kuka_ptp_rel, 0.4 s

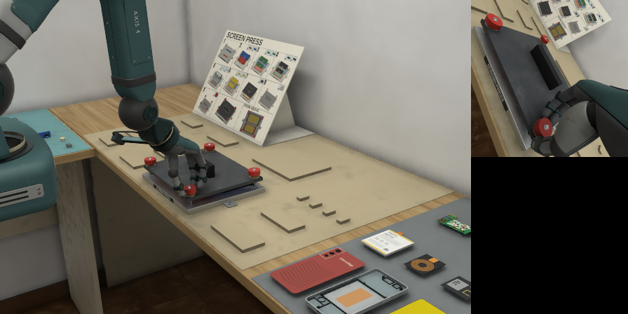R joints -14 38 139 -36 -12, 459 109 56, 8 -11 -99, 92 40 3, 32, tips 15 23 125, 24 70 126, 6 71 125. Torso joints 689. Base. Camera -46 -924 568, 48 80 -36, 85 -53 -3

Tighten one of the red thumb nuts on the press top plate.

PTP_REL {A1 -2.55, A2 3.13, A3 3.05, A4 -13.07, A5 -27.00}
GRIP(31.6)
